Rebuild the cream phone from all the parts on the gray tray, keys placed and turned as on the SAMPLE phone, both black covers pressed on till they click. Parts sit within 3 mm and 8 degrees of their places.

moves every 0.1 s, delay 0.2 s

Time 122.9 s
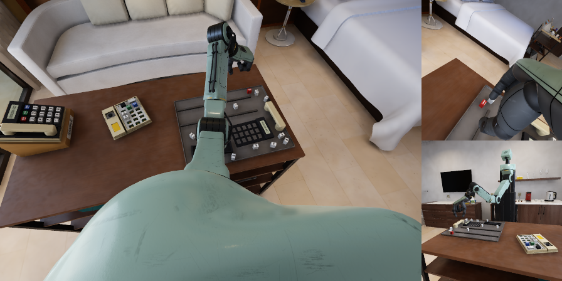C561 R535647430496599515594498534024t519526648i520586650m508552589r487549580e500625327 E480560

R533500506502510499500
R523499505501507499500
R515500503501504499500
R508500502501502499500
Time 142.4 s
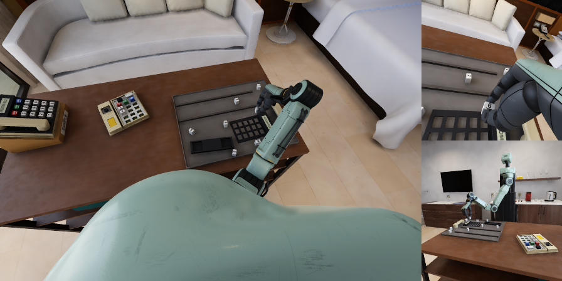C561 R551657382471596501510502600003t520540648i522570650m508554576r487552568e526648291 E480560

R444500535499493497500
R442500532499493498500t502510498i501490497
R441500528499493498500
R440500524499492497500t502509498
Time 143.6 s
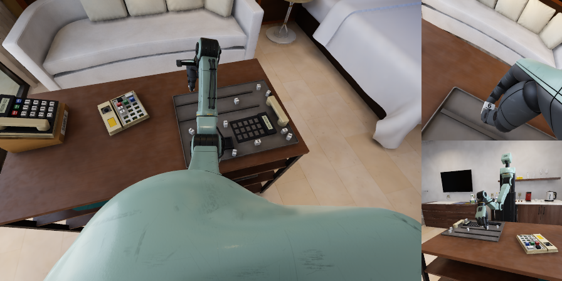C561 R473657415485597484477512596003t520540648i521570650m508554577r487551569e493635318 E480560

R436499491499493498500
R437499488499493498500t501510497i501490496
R437500484499493497500t501508498i501491497
R439501481499493497500t501507498i501493497
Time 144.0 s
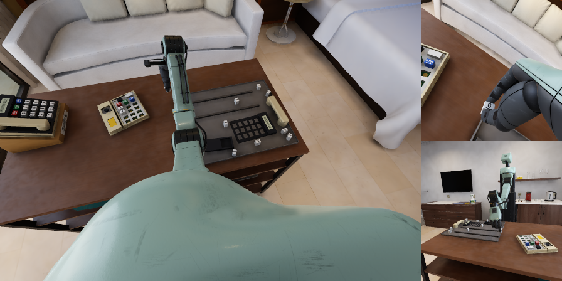C561 R444657413491598480467516593003t520541649i522570651m508554576r487551568e479631321 E480560

R444504480499494498500t501508498i501491498
R452509480500495498500t501510497i501490497
R465516484500496499500t501512497i502488497
R478522489500497500500t501510497i502489496
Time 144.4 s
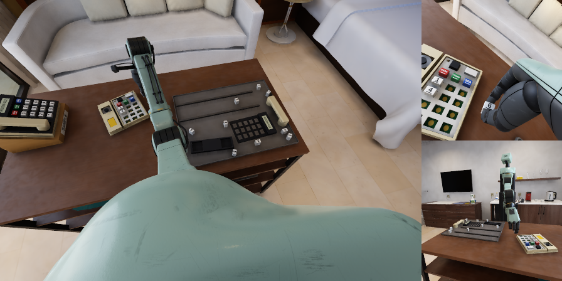C561 R417658406498597477458520589003t520540649i521571650m508554576r487551567e465628319 E480560

R489522494t501509498i501491497
R497517498t501508498i501492497
R500509500t501507498i501493498
hold
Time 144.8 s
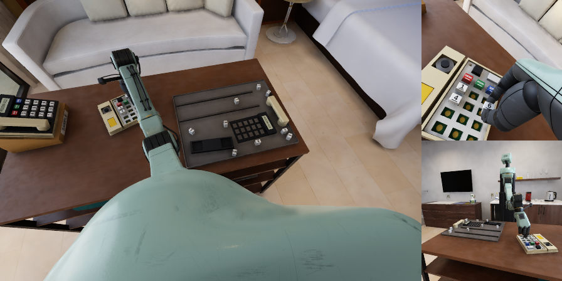C561 R406666401501597477454521587003t520540649i521570650m508554576r487551567e459629315 E480560

Rt501509498i501492498
Ri501491497
R500501500
R500503501498499500500t501508498i501492498
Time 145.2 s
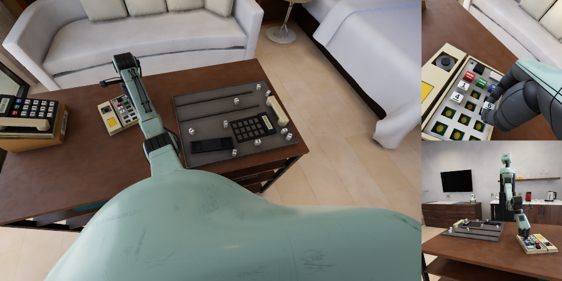C561 R406669401500597477454520587003t520540649i521571650m508554576r487551567e460630315 E480560

R501506501497498500500t501507498i501493498
R501506501m500500501
R500505501t501506498i501494498r500500501
Rt501505498i501495498m500500502r500500502
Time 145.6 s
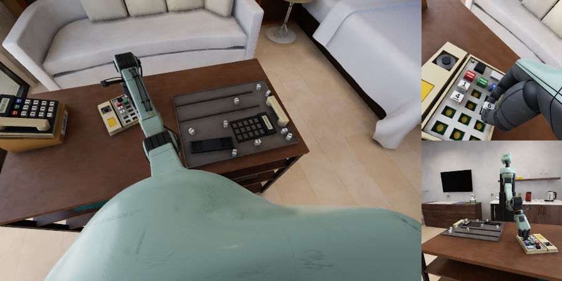C561 R406670401500597475453522585003t520540649i521571650m508554576r487551567e460629316 E480560

R499500500m500500502r500499502
R498500500500500501500t501508498i501492498
R498501500501500503500t501512497i501488497
R501502500501500506500t502513496i502488496m500500499r500501499
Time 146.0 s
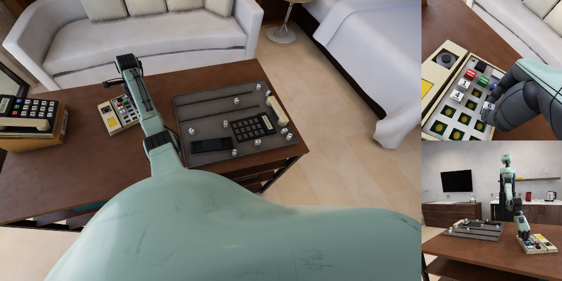C561 R406671401500597475453522585004t520540648i522571650m508554577r487551569e460629316 E480560

R504502500500500510500i502487496m500500498
R506504499499500514500t502512497i502489496r500501498
R507504500499501514500
R505503500500501509500
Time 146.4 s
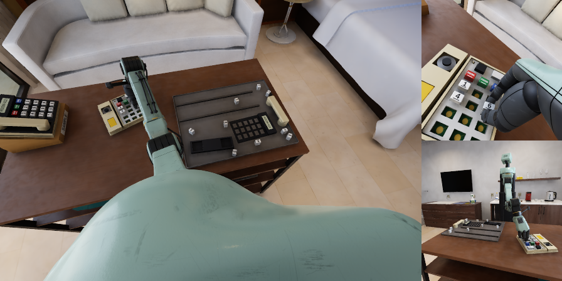C561 R405672401491597476451517585003t520540648i521570650m508554577r487551569e463632315 E480560

hold
hold
Rt501511497
Rt500508498i501492498
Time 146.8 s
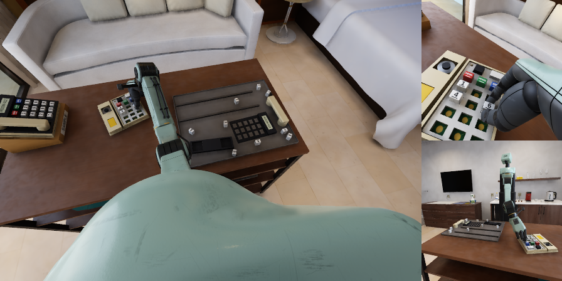C561 R407673401478595476450510586003t520540649i522570650m509554576r487552567e468636312 E480560

Rt500503499i500498499
R500501499t501500500i500501500
Rt500499500
R500501500499500501500i500501500
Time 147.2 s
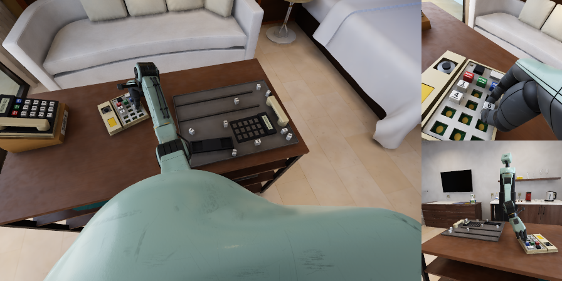C561 R407673401478595476450510586003t520540649i522570650m509554576r487552567e468636312 E480560

Rt500499500i500501500
R500500500500500499500t500497500i499504500
R500497500t500493500i499509500m500500502r500499503
R499492500t500491500i498514500m500500505r500499506
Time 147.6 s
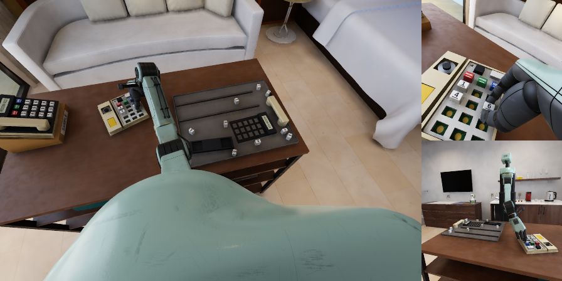C561 R407673401477594475450510586006t520538649i522571650m509554576r487552567e468636313 E480560

R500486500t499491500i498512500m500499505r500499506
R501482500i499507500m499499508r500499507
R503480501i500502500m499499508r500499506
R507479502m500500507r500498505
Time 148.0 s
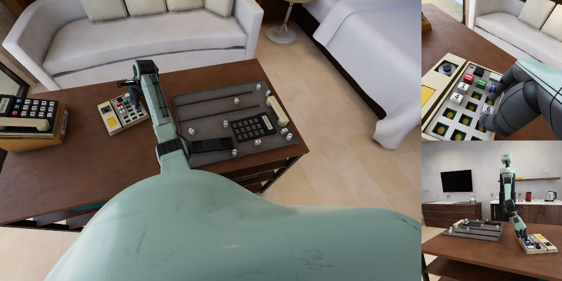C561 R407670401478594476450511586021t520529649i520584650m509553580r487550573e468635313 E480560

R523484505501501499500i500499500m500500503
R540491509502503498500m500500502
R553496511503504498500m500500501
R560499512503504498500
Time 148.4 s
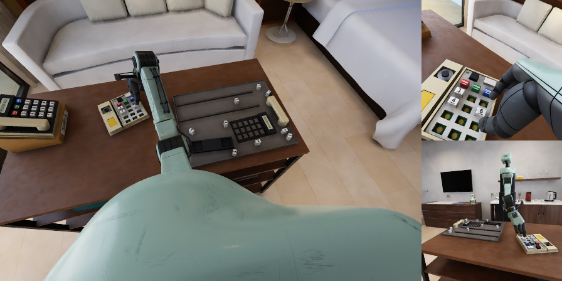C561 R412662402479595477451510586024t519526649i520587650m508552588r487548579e470634315 E480560

R563500512503505497500
R563500513503505497500
R562500513503504497500
R562500513503505497500
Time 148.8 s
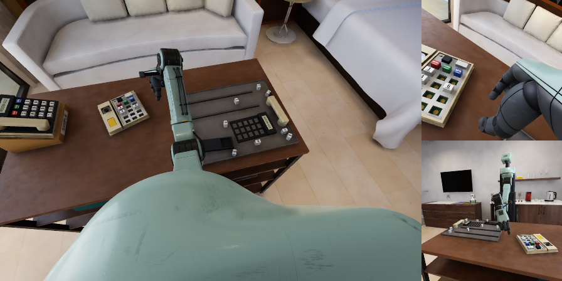C561 R438660407480597483457507590024t519526649i520586650m508552589r487548579e480638314 E480560

R562500513503505496500
R562500514503505496500
R562499515503505497500
R562500514503505497500
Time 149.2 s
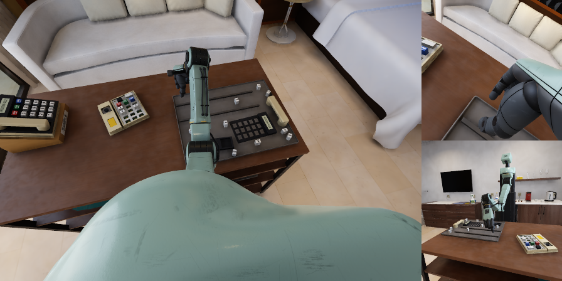C561 R466661413484598489464504593024t519526649i520586650m508552589r487548579e492639314 E480560

R562500514503504496500
R562500514503504496500
R561499514503505496500
R561500514503505496500
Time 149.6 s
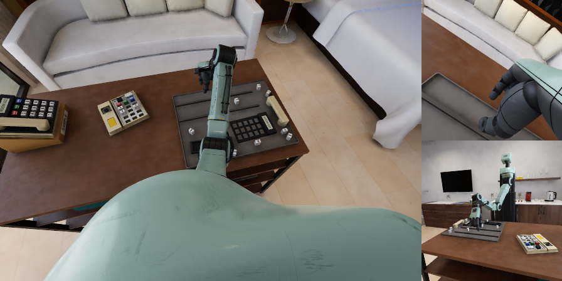C561 R494661419487599494471502596024t519526649i520586650m508552589r487548579e503636316 E480560

R562499513503505496500
R562500513503505497500
R562500513503504497500
R562499512502504496500
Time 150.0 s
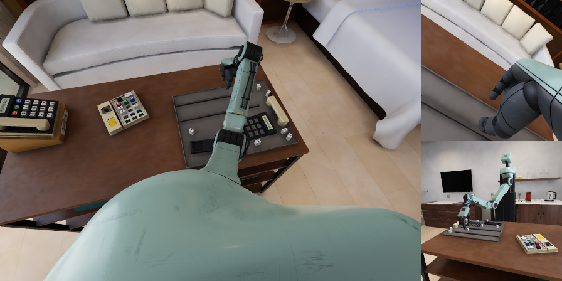C561 R522661425492600499478499598024t519526649i520586650m508552589r487548579e515631319 E480560

R558499510502504496500
R551500508503504497500
R541504507503503497500
R532509505
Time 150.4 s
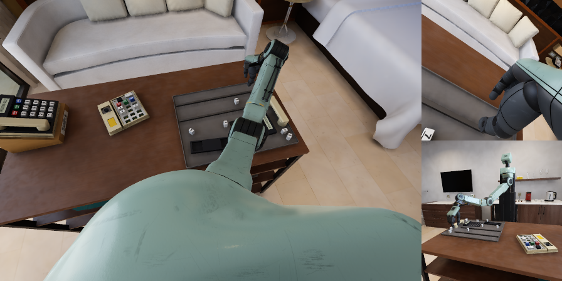C561 R550661430497600502484498599024t519526649i520586650m508552589r487548579e527620323 E480560

R518513503501501499500
R506514501501501499500
R499509501
hold
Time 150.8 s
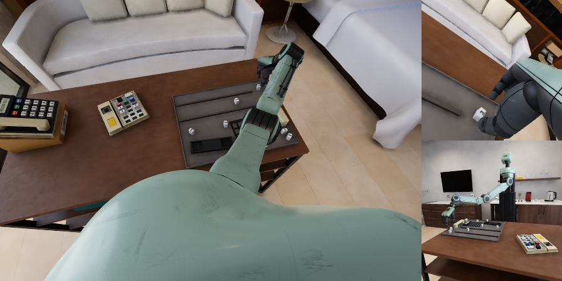C561 R565664432499600504487496599024t519526649i520586650m508552589r487548579e534613324 E480560

hold
R500500500
R500502500500501500500t500503500i500498500
R501509501500505500500t500506500i500495500
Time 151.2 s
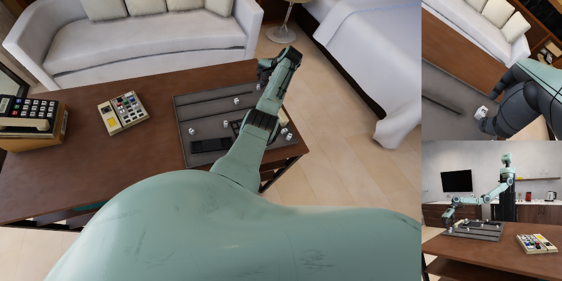C561 R565667432500600505487495599024t519526649i520586650m508552589r487548579e534614324 E480560

R501517503500509500500t500509500i500492500
R500518502500507500500t500511500i501490500
R500513501t500505500i501495500
R501507500t500504500i501495500
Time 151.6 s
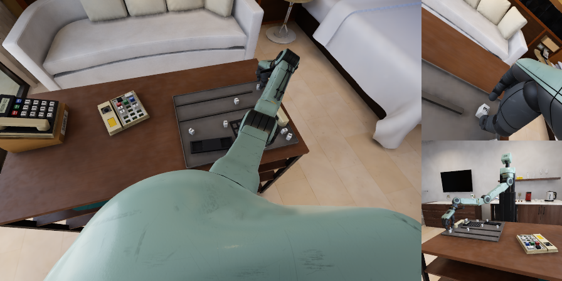C561 R565671433500600504494496600017t519531649i520582650m508552589r487548579e533615324 E480560

Rt500503499i500496499
Rt501508498i501492498m500500497r500501497
Rt502513496i502488496m500500496r500500496
Rt501512496
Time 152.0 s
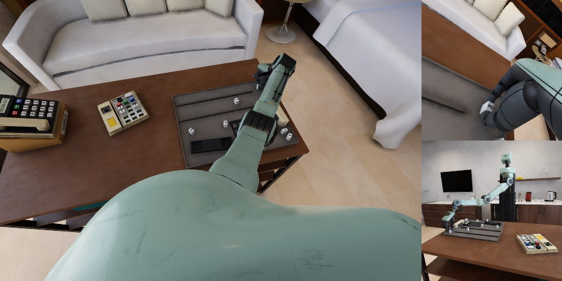C561 R565674433500600505497495600008t519537649i521576650m508552589r487548579e533615324 E480560

Rt501513496i502488496m500500496r500500497
Rm500500496r500500497
Ri501488497m500500496r500500497
R500498500m500500496r500501497
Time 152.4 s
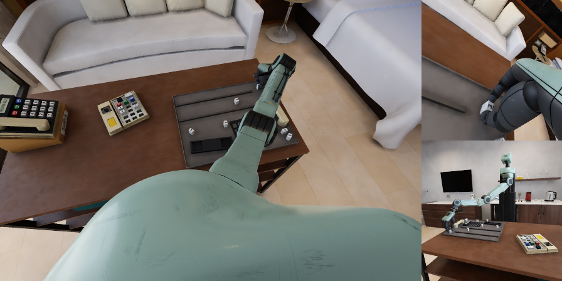C561 R565674433500600505497495600006t519539648i521574650m508552585r487548575e533616323 E480560

R499495500m500500496r500501497
R499486500
R497478500500501500500m500501497r500501497
R487470498499502500500
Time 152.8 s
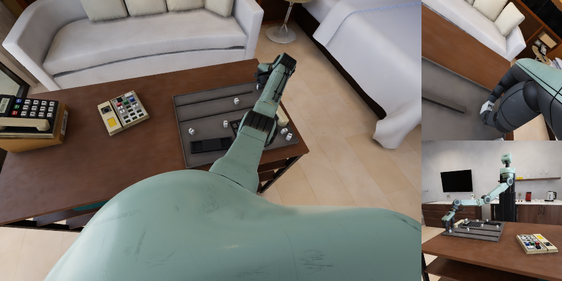C561 R565673433500600505497495600006t519539648i521574650m508552580r487549571e533616323 E480560

R475468496499504501500
R460474495498507502500m500501499r499502499
R448484493497508502500
R442492492497509502500
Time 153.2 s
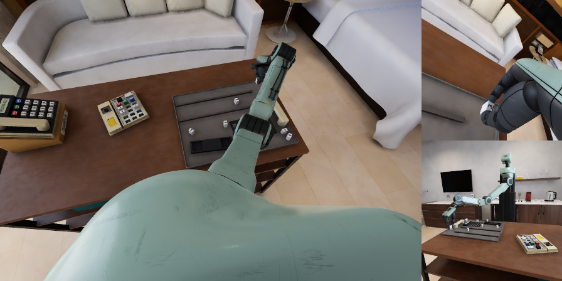C561 R560661432500600504500496600006t519539648i521574650m508553577r487550568e529620322 E480560

R438498490497511503500
R437500489497511504500
R437501489497511504500
R437501488497512503500
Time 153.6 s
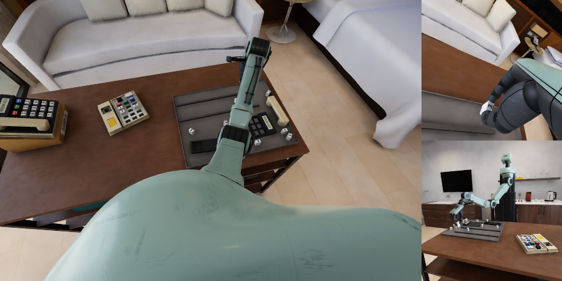C561 R535656429496600502515499599007t519539648i521574650m508554576r486552568e515630320 E480560

R436501488497512503500
R437500488497512504500
R437501487497512504500
R437500487498512504500
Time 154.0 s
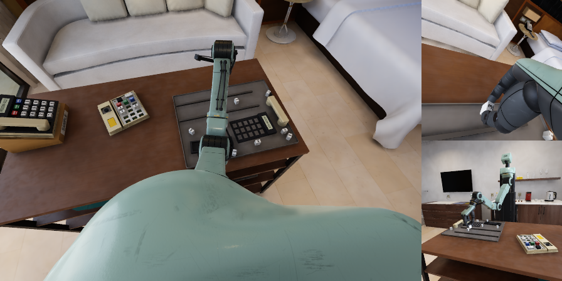C561 R507657424491600500533503594007t519539648i521574650m508554576r486552568e499636316 E480560

R437500487498513505500
R438501487498513505500
R439500487498512504500
R439500487498512504500
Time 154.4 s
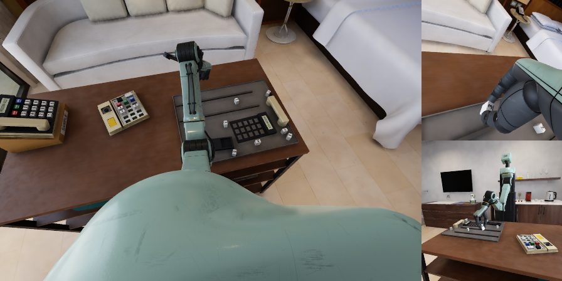C561 R479657418484599500550508586007t519539648i521574650m508554576r486552568e485638314 E480560

R439500488499513504500
R438500488499513504500
R438500488500513505500
R439500487500512505500
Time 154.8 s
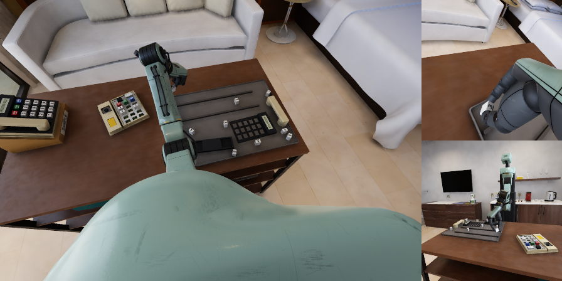C561 R451657413478598502566513574007t519539648i521574650m508554576r486552568e471636313 E480560

R439500487500512505500
R443503488500511504500
R449507490500510503500
R463514493500507503500
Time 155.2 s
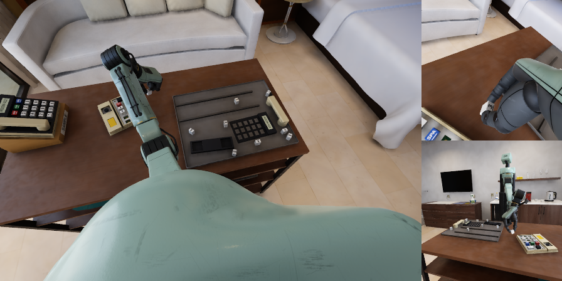C561 R423657408472596507578518560007t519539648i521574650m508554576r486552568e456630313 E480560

R478522495500504502500
R490523497
R498519499
R500511500
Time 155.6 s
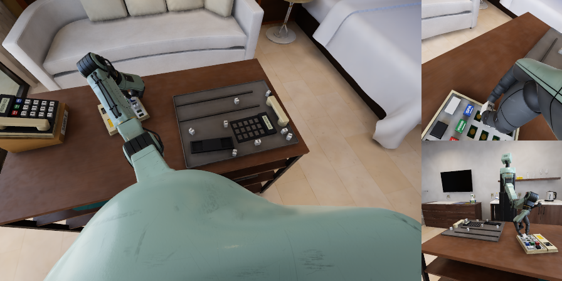C561 R406663405470595510584521550007t519539648i521574650m508554576r486552568e447626312 E480560

hold
R500500500
hold
hold
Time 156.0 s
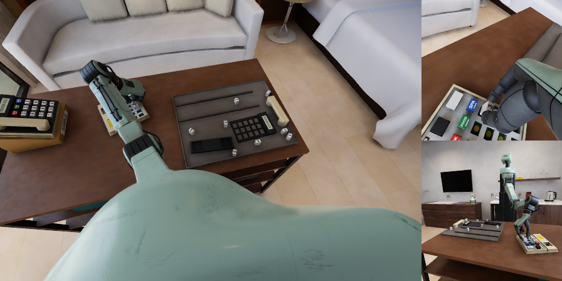C561 R405669405470595510584521550007t519539648i521574650m508554576r486552568e447627311 E480560

R500501500502501500500
R499504500503501499500
R499505500t502512497
R500505500
R501504500
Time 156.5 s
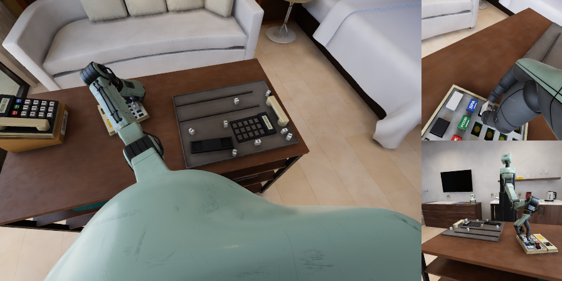C561 R405669405470595513584520550007t519539648i521574650m508554576r486552568e447628310 E480560

hold
R501500499500500499500
R502500499500500498500
R499501500499500494500
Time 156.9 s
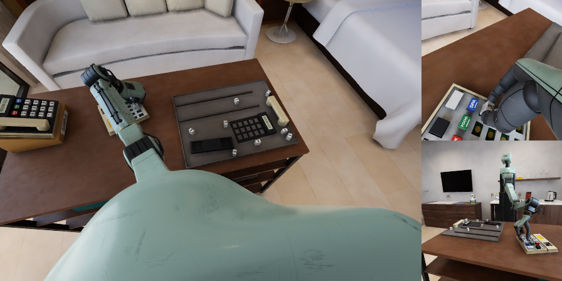C561 R405671405470595513584519550007t519539648i521574650m508554576r486552568e447628309 E480560

R496502501498501489500
R495502502498501487500t501511497
R495501502497500489500
R496501502497500491500
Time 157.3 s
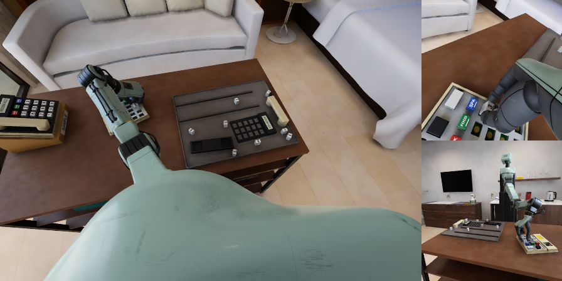C561 R405672405480597512586512549007t520538649i521574650m508554576r486552568e443624311 E480560

R497501501497500492500
R498501500498500495500
R499500500500500498500
hold
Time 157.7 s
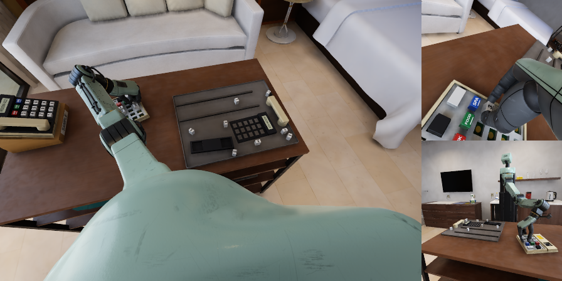C561 R404672405495600507587501549007t520538649i521574650m508554576r486552568e436610316 E480560

hold
R500501500t501506498i501494498
Rt500501500i500499500
Rt500499500i500501500
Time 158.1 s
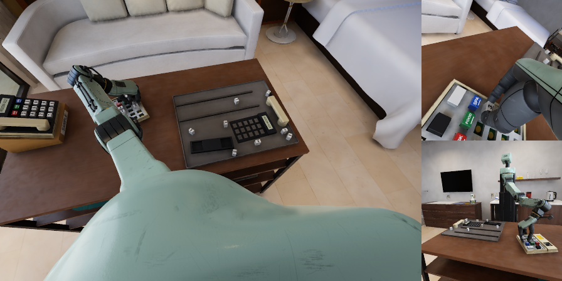C561 R404672405496600507587500549007t520538649i521574650m508554576r486552568e435609316 E480560

hold
Ri500502500
R501499500t500500499
R501496500t500496499i499506500
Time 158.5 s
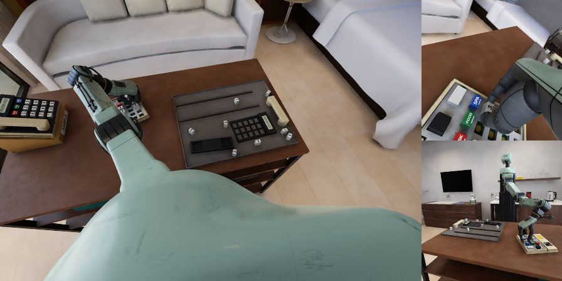C561 R403673405496600507587500549010t519535649i521574650m508554576r486552568e435609316 E480560

R500493501t500493500i498510500m500498504r500498505
R500487500i499508500m500499504r501497508
R500483500t500497500i499503500m500499509r501497508
R500484500r500499506
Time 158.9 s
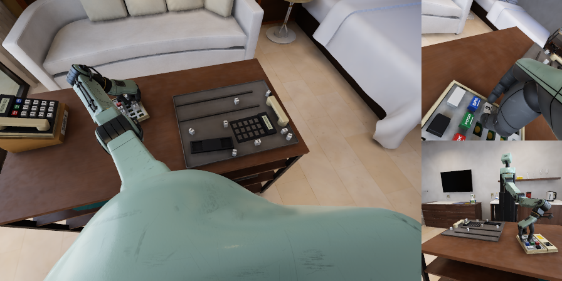C561 R404671405496600507587500549016t519532648i520580650m508554577r486552569e435609316 E480560

R500486500i500499500m499501505r500499504
R500489500m499500503r500500503
R500491500m500500503
R500495500
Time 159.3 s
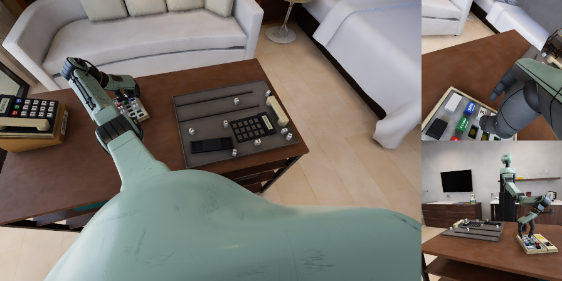C561 R404664405496600507587500549020t519529648i520583650m508553585r486549578e435609316 E480560

R500498500m500500502
Rm500500502
hold
hold
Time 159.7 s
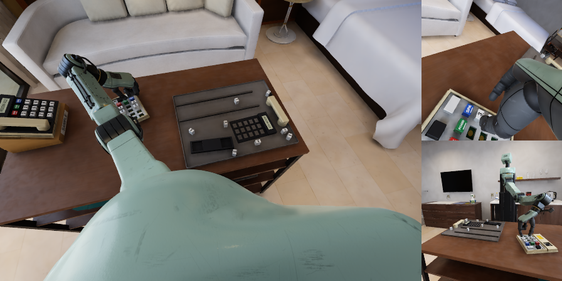C561 R404661405496600507587500549020t519529648i520583650m508552589r487549579e435609316 E480560

R500497500e500497500
R500493500e500493500
R500488500e500488500
R500484499e500484500
R500480499e500481500
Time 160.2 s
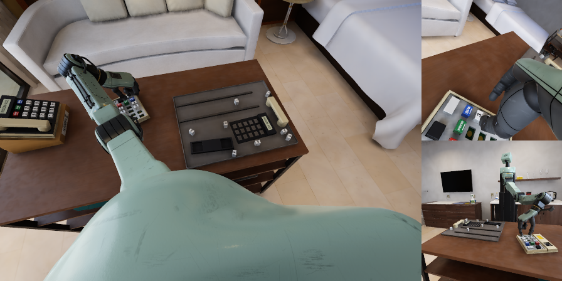C561 R404661405496600507587500549020t519529648i520583650m508552590r487549579e435610316 E480560

R500476500e500479500
R501475500e500479501
R501477500e500479500
R500479500e500479500
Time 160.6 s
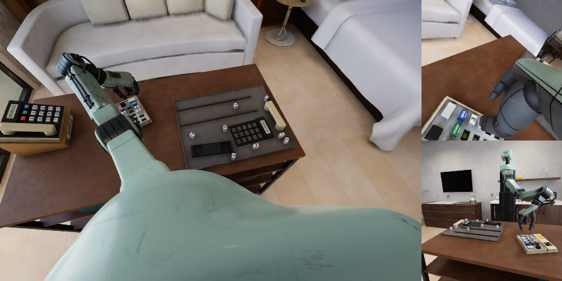C561 R403660405496600507587500549020t519529648i520583650m508552590r487549579e435610316 E480560

R500481500e500479500
R500479500e500479500
R500479500e500479500
R500479500e500479500
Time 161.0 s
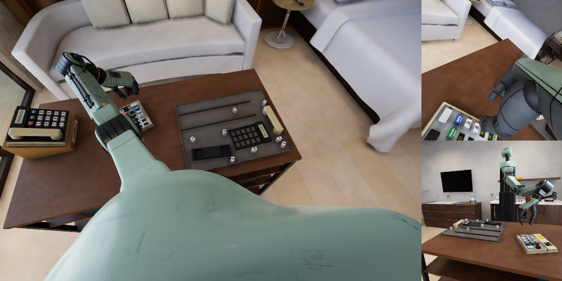C561 R404660405496600507587500549020t519529648i520583650m508552590r487549579e435610316 E480560

R500479500e500479500
R500480500e500480500
R500480500e500480500
R500481500e500480500
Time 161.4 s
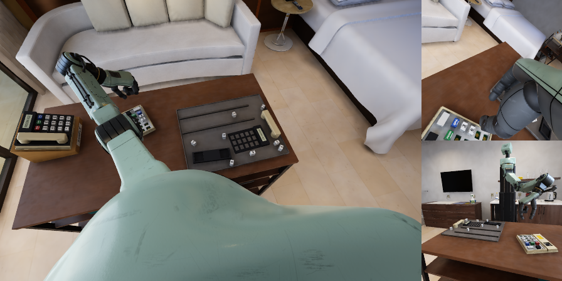C561 R404660405496600507587500549020t519529648i520583650m508552590r487549579e435610316 E480560

R500480500e500480500
R500480500e500480500
R500480500e500480500
R500480500e500480500
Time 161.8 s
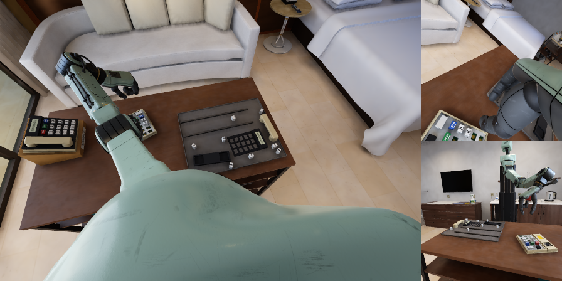C561 R404660405496600507587500549020t519529648i520583650m508552590r487549579e435610316 E480560

R500481500e500481500
R500482500e500482500
R500483500e500482500
R500482500e500482500
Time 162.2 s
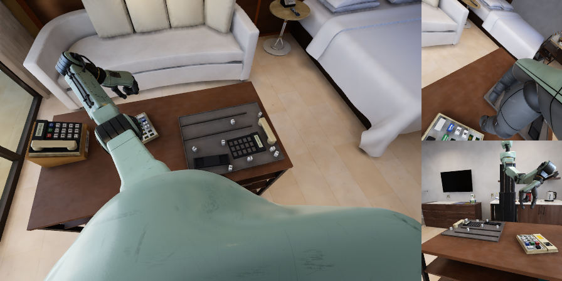C561 R404660405496600507587500549020t519529648i520583650m508552590r487549579e435610316 E480560

R500482499e500482500
R501483499e501481500
R501486500e501480500
R500490500e500486500
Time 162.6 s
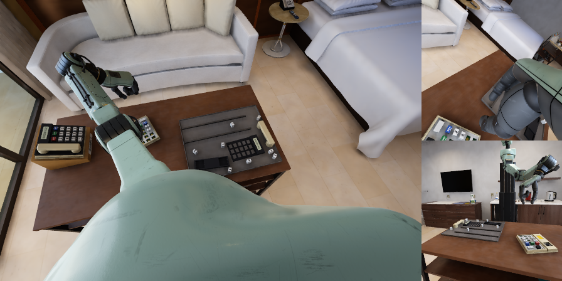C561 R404660405496600507587500549020t519529648i520583650m508552590r487549579e435610316 E480560

R500495500e500494500
hold
hold
hold
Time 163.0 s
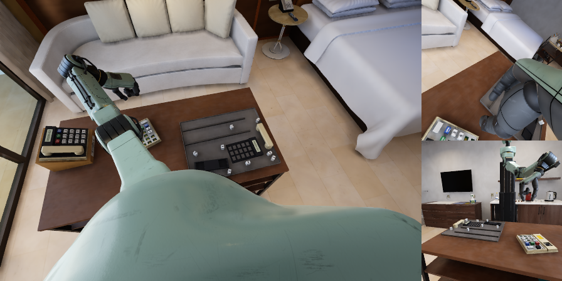C561 R404662405496600507587500549020t519529648i520583650m508552590r487549579e435609316 E480560

R501501500
R506508502498499502500
R512518504496498504500
R520528505495497505500
R527537506495494504500
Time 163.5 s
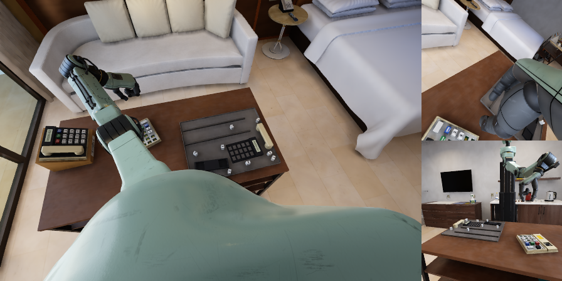C561 R405664406495600505587502550020t519529648i520583650m508552590r487549579e437610316 E480560

R533544504496488501500
R536547501497482498500
R537544497498478497500
R536539494499475498500
